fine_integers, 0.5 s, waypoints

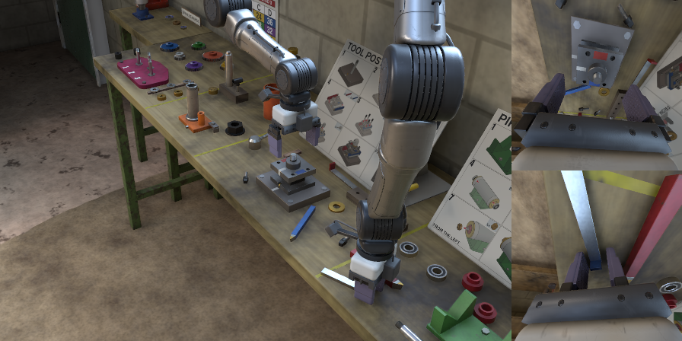R -84 -368 12, 0 0 -100, 94 33 0, 32. L 9 0 134, 0 -1 -100, 100 -6 0, 94. Base. Camera -717 -904 818, 47 69 -55, 82 -57 -1
-8401,-36756,1224,18169,25618,25,3162,944,-47,13383,22816,21555,-95,9396,0,0,0

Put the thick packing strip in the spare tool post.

-8399,-36770,1210,18217,25690,22,0,957,-32,13386,22820,21550,-96,9396,1,-3,-1
